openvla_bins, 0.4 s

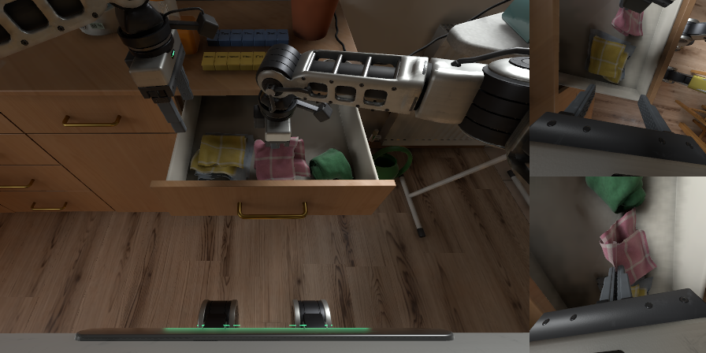R 24 -80 582, 0 39 92, 1 92 -39, 3. L -152 -125 469, 9 53 84, 1 84 -54, 76. Base. Head 0 57. Camera 1197, 0 -54 -84

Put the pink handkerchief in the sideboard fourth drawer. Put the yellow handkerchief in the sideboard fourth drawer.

128 124 149 139 127 128 9 128 128 128 128 128 128 175 128 128 128 128 128
